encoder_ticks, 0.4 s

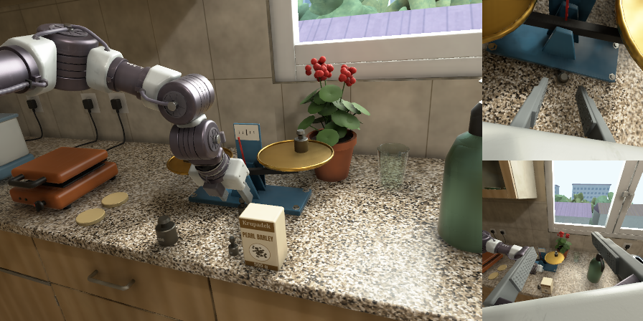R joints 95 28 -43 130 -65 -28 -66, 487 65 540, 58 81 -7, 79 -54 28, 104. L joints 96 58 -118 100 -65 -35 -5, 548 472 56, 39 39 -83, 70 -71 0, 50. Torso joints 760. Camera 340 -232 457, 28 88 -39, 93 -35 -11
3126,2370,1562,3524,1306,1733,1300,104,3143,2713,708,3191,1314,1655,1990,50,760

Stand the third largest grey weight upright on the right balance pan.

3128,2370,1562,3524,1306,1734,1301,104,3097,2695,680,3105,1421,1665,1917,50,760
